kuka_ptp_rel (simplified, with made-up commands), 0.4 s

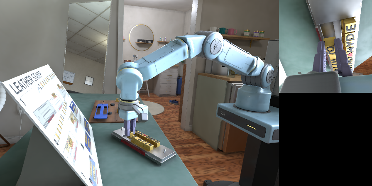R joints -16 67 -9 52 -11 73 48, 734 145 46, -1 -1 -100, -87 -50 1, 15. Torso joints 526. Base. Camera 843 709 312, -24 -95 -21, -97 24 4

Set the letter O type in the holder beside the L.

PTP_REL {A1 -0.27, A2 0.80, A3 0.06, A4 0.16, A5 0.46, A6 -1.17, A7 0.63}
GRIP(0.0)
